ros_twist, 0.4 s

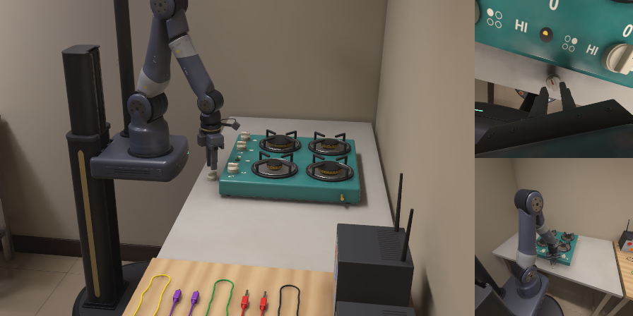R 299 -79 896, 0 0 -100, 55 -84 0, 25. Base. Camera 634 -1807 1650, -13 91 -38, 99 14 0

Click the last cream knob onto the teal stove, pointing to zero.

twist: {linear: {x: 0.001, y: 0.003, z: -0.033}, angular: {x: 0.00, y: 0.00, z: 0.08}}
gripper: {position: 0.025}
cmd_vel: {linear: {x: 0.000, y: 0.000}, angular: {z: 0.000}}
